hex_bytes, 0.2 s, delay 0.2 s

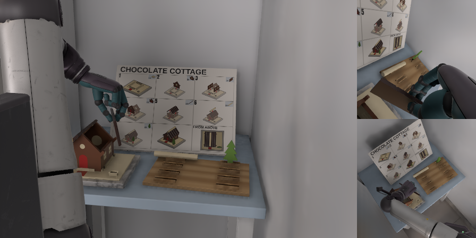R -172 264 914, 18 98 1, 96 -18 20, 3, tips 15 37 124, 24 55 125, 7 56 125, -10 42 56, -22 41 52. Base. Camera 430, 1 28 96, 100 -2 0

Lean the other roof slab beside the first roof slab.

83B77E8437DC7E390BFFF800800800800800800800800800800800800800800800800800800
